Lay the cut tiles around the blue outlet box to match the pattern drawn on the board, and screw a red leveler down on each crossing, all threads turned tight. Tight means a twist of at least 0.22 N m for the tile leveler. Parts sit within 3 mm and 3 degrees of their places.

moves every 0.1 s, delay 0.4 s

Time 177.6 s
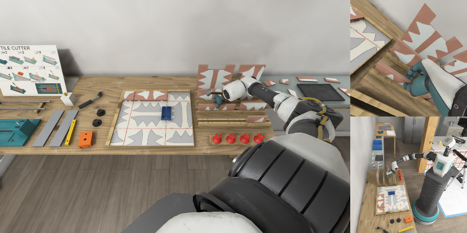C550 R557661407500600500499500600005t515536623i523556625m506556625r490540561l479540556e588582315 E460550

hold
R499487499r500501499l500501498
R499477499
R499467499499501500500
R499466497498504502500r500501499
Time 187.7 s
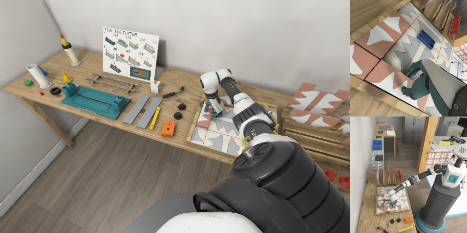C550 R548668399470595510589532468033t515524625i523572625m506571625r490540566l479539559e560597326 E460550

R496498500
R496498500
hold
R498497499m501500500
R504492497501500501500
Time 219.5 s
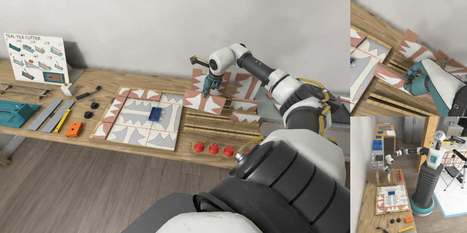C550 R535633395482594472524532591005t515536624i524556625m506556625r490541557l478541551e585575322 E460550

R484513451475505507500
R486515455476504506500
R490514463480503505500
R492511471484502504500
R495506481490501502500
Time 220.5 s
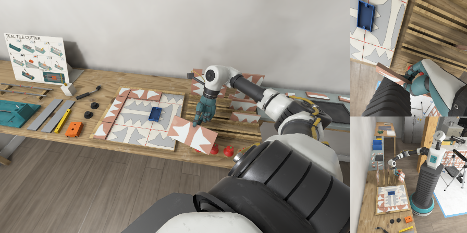C550 R521639355458551424524586545005t515536624i524555625m506556625r490542556l478541551e585585317 E460550

B505502507
B514505519
R497498500499500500500 B525508533
Rt503521492i498491497m499492497r500501499 B534511545
B541513554
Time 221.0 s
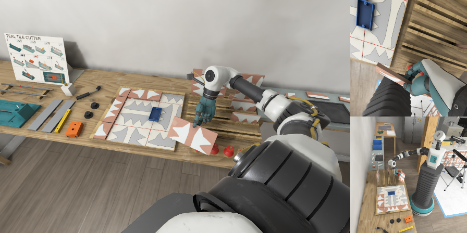C550 R521639354459550424524587544005t515536624i524555625m506556624r490542556l478541551e584586317 E460550

B544515559
B545516561
B543515558
B539513553
B532511544
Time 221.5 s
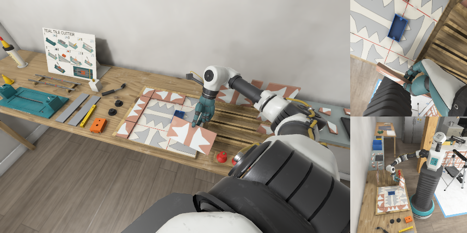C550 R520639355458550424524587543005t515536624i524556625m506556625r490543556l478541551e586587314 E460550

B522508531
B512504517
hold
hold
hold
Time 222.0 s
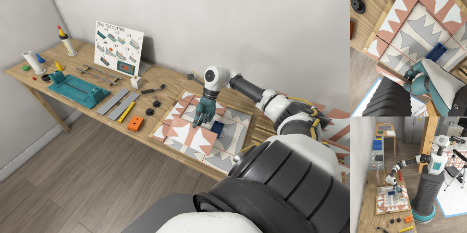C550 R522639354459550424524587543006t515536624i524556625m506556625r490543556l478541551e588586314 E460550

hold
hold
hold
hold
hold
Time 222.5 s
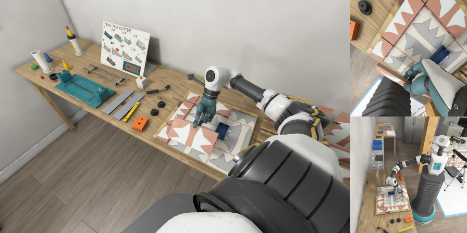C550 R522639354459550424524587544005t515536624i524556625m506556625r490543556l478541551e584585318 E460550

hold
R500505499
R500514499500501500500
R499522498
R500526498500501501500
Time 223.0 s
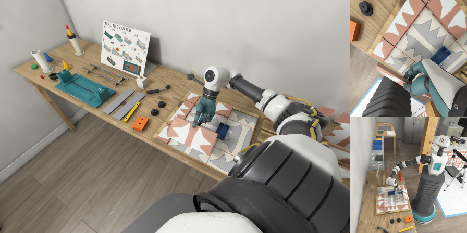C550 R522639354459550424524587543006t515536624i524556625m506556625r490543556l478541551e584586317 E460550

R500525497500501501500
R500519497500501500500
R500510497
hold
hold
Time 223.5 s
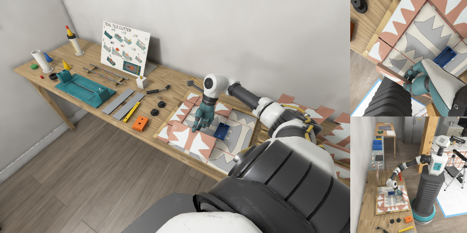C550 R522649354457549424524587543006t515536624i524556625m506556625r490543556l478541551e582591315 E460550

hold
R499502500500501500500
R499507501500502500500
R499508501
R499506501
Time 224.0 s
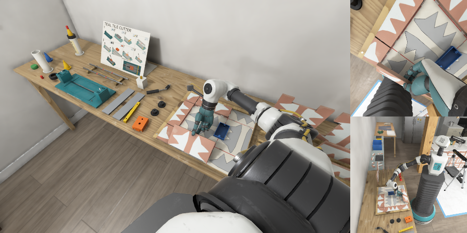C550 R522653353457550425525587543006t515536624i524556625m506556625r490543556l478541551e581594314 E460550

R501506503
R503508506i498490496
R504510507
R504512506501500499500t502516494i498492497m500494497
R503509504505500497500t501505499i499497499m500498499
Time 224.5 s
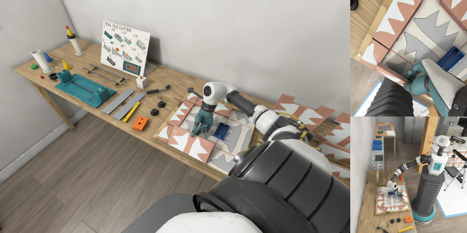C550 R522657354456550426525587543005t515536624i524556625m506556625r490543556l478541551e580597313 E460550

R500505500511500494500t500498500i500501500m500501500
R499502498514500492500t500495500i500502499m500502499
R498502497515499491500t500494500i500504499m500504499
R499503498515499491500t500493500i500506499m500506499r500498504l500500503
R498504498516499491500t500496501i499505500m500505500r500499504l500499503
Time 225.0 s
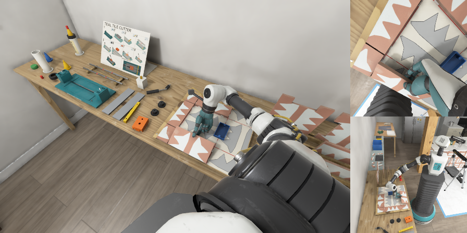C550 R523663358457554428527584546006t515537624i524558626m506558626r490543556l478541551e577599313 E460550

R498504498516499491500i499503500r500498507l501498506
R498503498515499491500t500498500i499503499m500503499l500499504
R498500499514499491500r500500504
R499498500512500493500t500497500i500502500m501504500r500500502l500500502
R500498501510500494500i500501500m501502500r500500502
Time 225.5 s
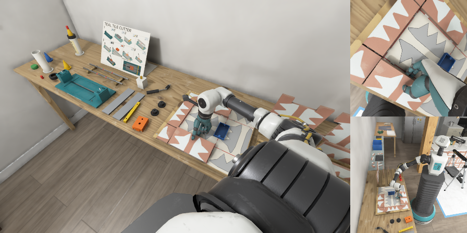C550 R523667357468577445538564567023t515529624i524567625m506566625r490541559l478541554e583596310 E460550

R500498501509500495500t500496500i500502500m501503500r500500502
R499498501508500495500l501500501
R500498500507500495500i500500501m499500500r500500501
Ri500499500m499498500
hold
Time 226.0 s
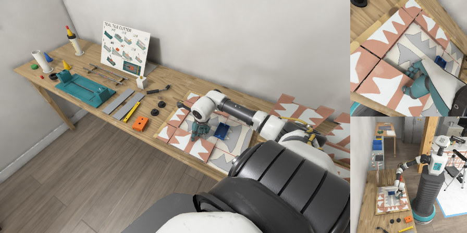C550 R524668358479590463544543579030t515526625i524571625m507571625r490540565l478540558e585596308 E460550

R499499499498500501500i500499500
R498498498497500502500
R497498497
R497498496
hold
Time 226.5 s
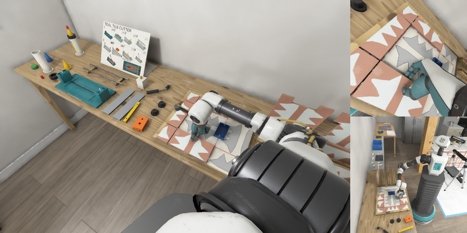C550 R524668359483594470546535582032t515523624i523571625m506571625r490540566l479540559e585597307 E460550

hold
R501493503499500501500
R504487507498500501500
R505479509496500502500
R503475507495500503500
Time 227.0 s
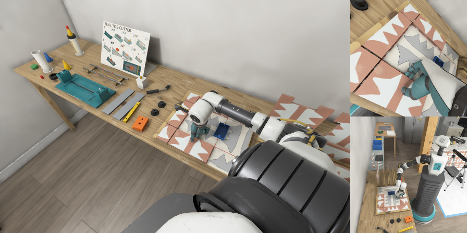C550 R523668358482593468545537581033t515523624i523571626m506571625r490540566l479540559e585597307 E460550

R502474505494500503500
R501478503495500503500
R500486501
R499493500
hold
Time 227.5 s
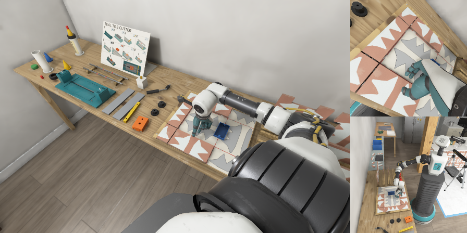C550 R525659361478590462544543579032t515523624i523570626m506570625r490540566l479540559e587590311 E460550

hold
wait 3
R499499500
hold
hold
hold
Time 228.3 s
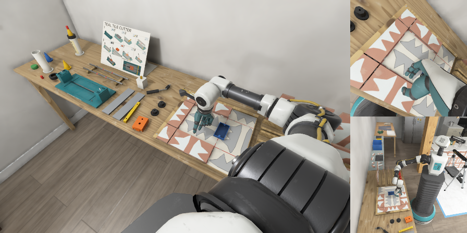C550 R525655361477588459543547577032t515523624i523570626m506570625r490540566l479540559e588584314 E460550

B498499497
B493496490
R500499499 B485492478
R502499498500500500500 B476488467
B469485458
B464482451
B461481447
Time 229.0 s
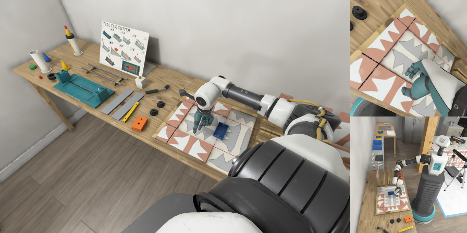C550 R526655361477588459543547577032t515523624i523570626m506570625r490540566l479540559e589584314 E460550

B460481446
B462482447
B465483451
B470485458
B478489468
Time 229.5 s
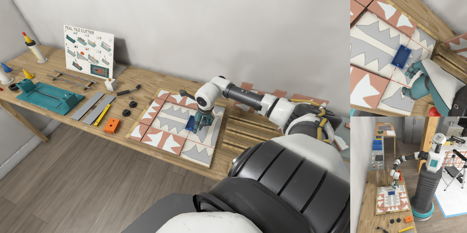C550 R526655361477588459543547577032t515523624i523570626m506570625r490540566l479540559e588584314 E460550

B485492478
B493496490
hold
hold
hold
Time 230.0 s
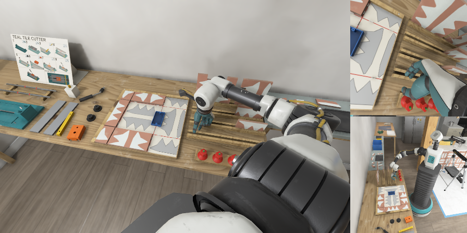C550 R524655362476588459543547577032t515523624i523570626m506570625r490540566l479540559e586585315 E460550

hold
hold
hold
hold
hold
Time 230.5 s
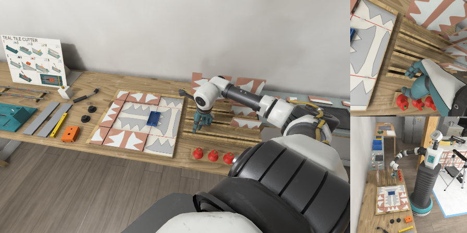C550 R525655361477588459543547577032t515523624i523570626m506570625r490540566l479540559e589585314 E460550

hold
R501493508501499500500t500505500i500495500m500496500
R504486518503497500500
R509478530505495500500t500501500i500498500m500499500
R512472537507493499500t501505499i500497499m500498499r500500499
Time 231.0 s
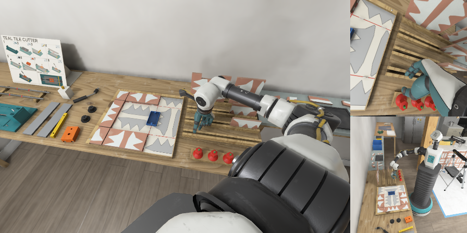C550 R525655361477588459543547577032t515523624i523570626m506570625r490540566l479540559e588585314 E460550

R516465546509492499500t500499500i500499500m501500500r500499500
R519461551510492498500t501506498i500496499m500497499r500500499
R523459553511492498500t501511497i499494499m500495499r500500497l500500498
R526460552511492497500t501515496i499493498m499493498
R531461551512492496500t501510498r500500497l501500497
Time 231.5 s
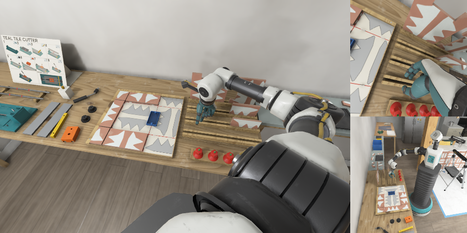C550 R529648372479591463538542582025t515527624i523566625m506567625r490540566l479540559e588579317 E460550

R534463549512492496500t499490503i501506501m500503502r500500502l500500502
R538465547513492495500i501507502r500500502l500500502
R540468544513493494500
R540475538512494493500r500500501l500500501
R536484530510496494500r500500501
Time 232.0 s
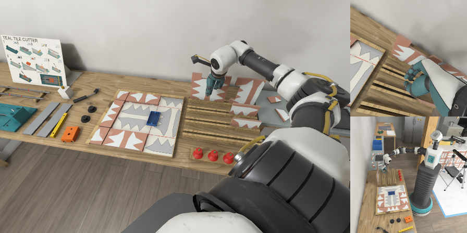C550 R541629399487597477527525593003t516542621i523558623m506560623r490540563l479540557e587569322 E460550

R525501518507497495500
R513514508
R504514502
hold
hold
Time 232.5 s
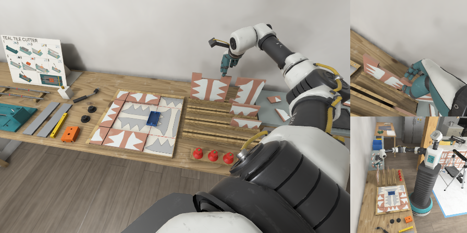C550 R561616421498600496517504598022t515528624i524565625m506565625r490540566l478539559e586566324 E460550

hold
hold
hold
hold
R499498498
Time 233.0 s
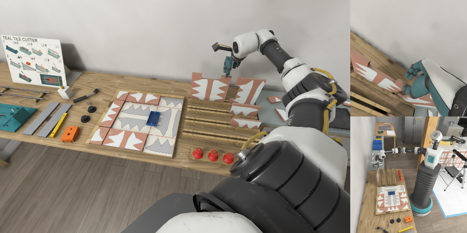C550 R564620424500600499516501599022t515528624i524565625m506565625r490540566l478539559e585568324 E460550

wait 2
R500505498
R500512497501500500500
R500516497
R500514498t500505500i500495500m500495500
R500509498
R499504498t500505500i500495500m500494500
Rt500504500i500495500m500494500
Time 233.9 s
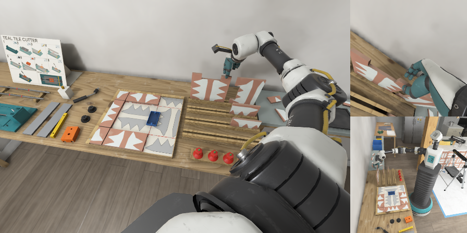C550 R565623424500600500516500599022t515528624i524565625m506565625r490540566l478539559e585569324 E460550

Rt500504500i500495500m500494500
R500498499t500505500i500494500m500494500
Rt500500499i500494500m500500499
Rt501512496i499495498m500494497r500500499l501500499
Rt502524491i497490495m499489494r500500497l501500498
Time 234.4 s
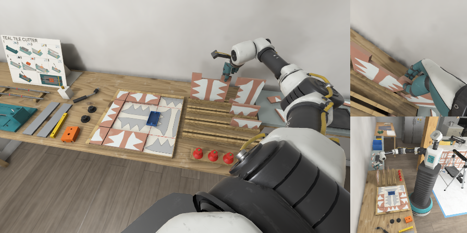C550 R565628424500600500516500599010t515534624i524559626m506558626r490540566l478539559e585571323 E460550

Rt504533485i497487493m499485492l501500497
Ri497486493r500500497
Ri497485493r500500497l501500498
Rt503530486m497485492r500500497l501500498
Rr500500497l500500498
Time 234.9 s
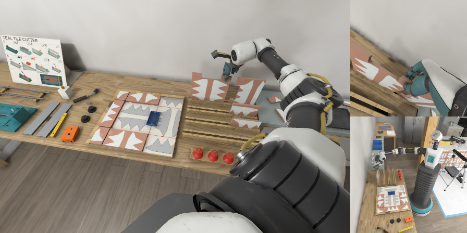C550 R565628424500600500516500599005t515535624i524555626m506555625r490540565l479540558e585572323 E460550

hold
Rr500501497l500500498
R496495499
R488490500
R481485502501500501500r500501499l500501499
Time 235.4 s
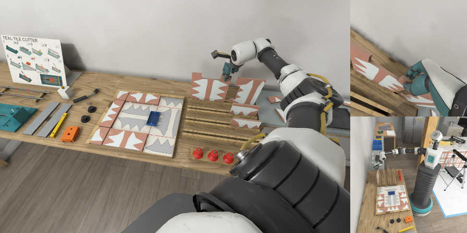C550 R565628424500600500516500599004t515536624i524555625m504555625r490540560l479540555e585572323 E460550

R476482502501500502500
R474482502
R474481503500500502500r499501499l500501499
R474483503
R475485503500500502500
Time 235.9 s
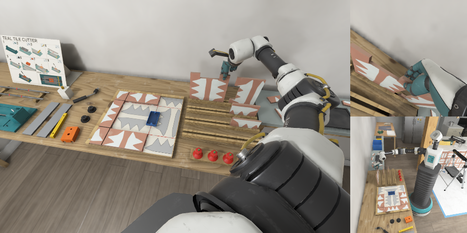C550 R561625424500600500516500599004t514536624i524555625m503555625r490541557l479540552e583572324 E460550

R475487502
R475487503501500502500
R474487503
R474487503501501502500
R474488502500501502500
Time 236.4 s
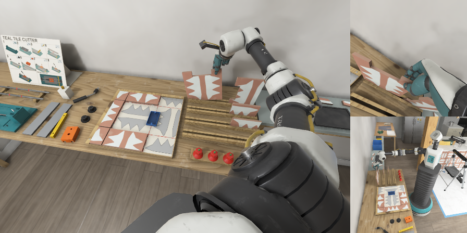C550 R550618426497600500515500599004t514536624i524555625m503555625r490542556l478541551e577576327 E460550

R475488502500500502500i496484493r500501499
R475489502501500502500
R475489503501500502500
R475488502501500502500
R475487502500500502500
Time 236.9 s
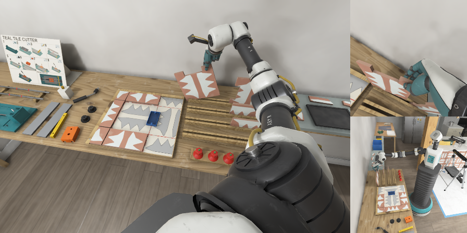C550 R537614428495600501516500599004t514536624i524555625m503554625r490542556l478541551e569580331 E460550

R478483501500500502500
R483477500500500502500
R490472500t503532485i495483492
R495469499500501502500
R498471497499505504500
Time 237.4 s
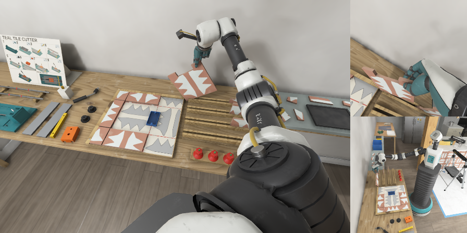C550 R525611430493600501516500599004t515535624i525555625m503554624r490543556l478542551e559582334 E460550

R500474496497512509500
R500482496495519513500
R500491496494525517500
R500498496493528518500
R501501496492530518500
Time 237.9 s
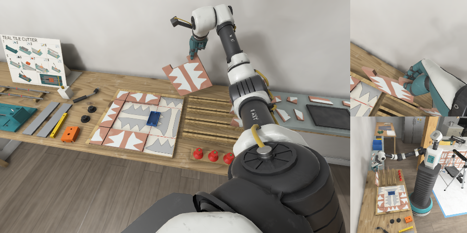C550 R519600430489599501518501598004t514536624i524555625m503554625r490543556l478542551e553579337 E460550

R502500496492531518500
R503500495492532517500
R504500495492532516500t503532485m502487494
R504500495492532516500
R504501495492532515500
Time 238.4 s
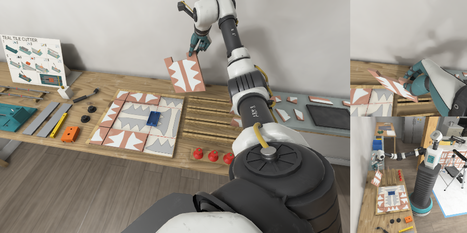C550 R518598429463593500554521581004t514535624i524555625m503554624r490543556l478542551e552576339 E460550

R505501494492533514500
R506501494492533512500
R507501493492533511500
R507501492492534511500
R507501491492534510500
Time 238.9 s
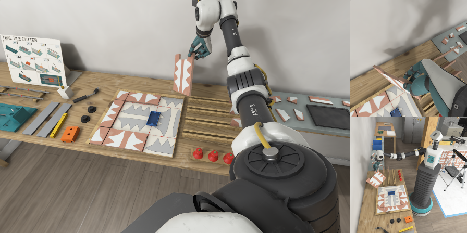C550 R519600429443581514579549538005t514535625i524555625m503553624r490543556l478542551e551575339 E460550

R507501491492532509500
R507501491492529507500
R505500492494521505500t502533484i496482491
hold
R501496496500503502500
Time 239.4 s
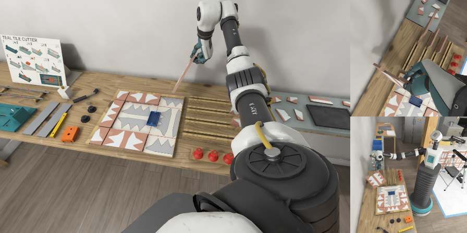C550 R523602427444575536575564482005t514534625i524555625m503554624r490543556l478542551e550574340 E460550

R500495497502500502500
hold
hold
hold
hold
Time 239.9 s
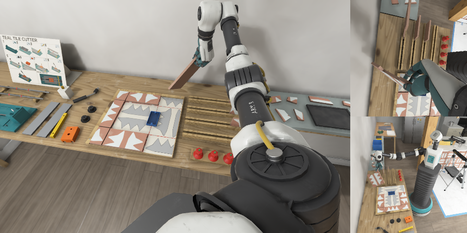C550 R525604426453576544562565455005t513534625i524554625m503554625r490543556l478542551e549573341 E460550

hold
R500495497
hold
R501495497
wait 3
B503507504
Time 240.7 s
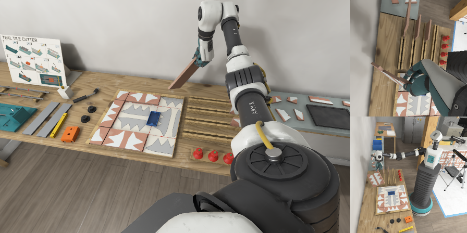C550 R525604426452575545561565456005t513534625i524554625m503554625r490543556l478542551e549573340 E460550

B507520510
B512534518
B516545524
B519554528
B520559530
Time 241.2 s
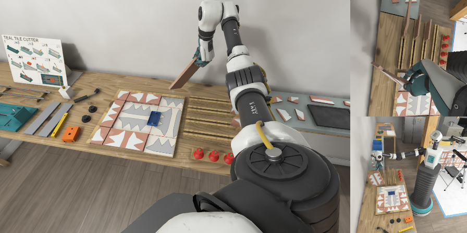C550 R524604425452575545561566456006t513534625i524554625m503554625r490543556l478542551e549573340 E460550

B520558530
R505496498 B518554529
B515545524
B512534518
B507520511
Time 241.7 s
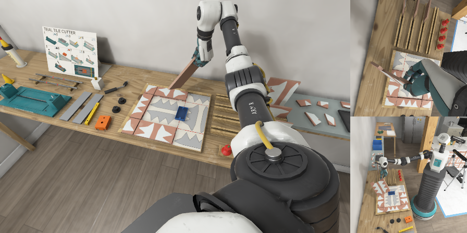C550 R524604425452576545562565456006t513534625i524554625m502554625r490543556l478542551e554573341 E460550

B503508505
hold
hold
hold
R494494496502500501500
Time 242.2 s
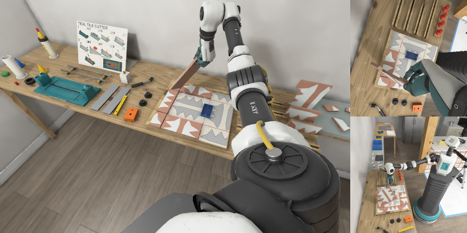C550 R527604426452575545561565456005t513534625i524554625m502554625r490543556l478542551e553573341 E460550

hold
hold
hold
hold
hold
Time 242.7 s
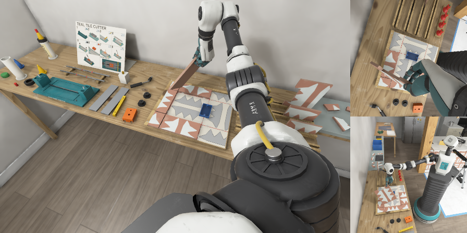C550 R525604425452575545561566456005t513534625i524554625m502554625r490543556l478542551e549573340 E460550

hold
R501501495501499501500
R501507494501497501500
R503511494501496501500
R504509494501496501500
